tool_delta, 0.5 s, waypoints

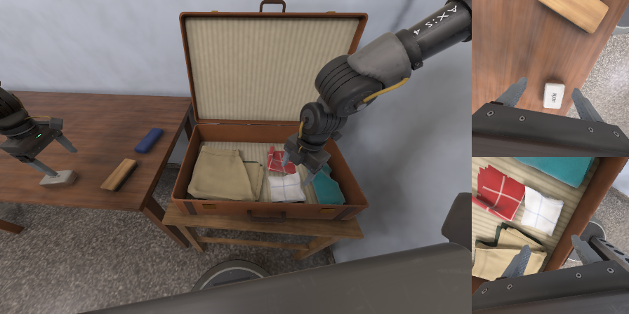R 192 415 299, -1 100 -1, 56 0 -83, 81. L -571 396 332, 0 100 0, 3 0 -100, 89. Base. Head -9 49. Camera 609, 0 75 66, 100 0 0

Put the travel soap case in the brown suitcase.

L450520505500499487500
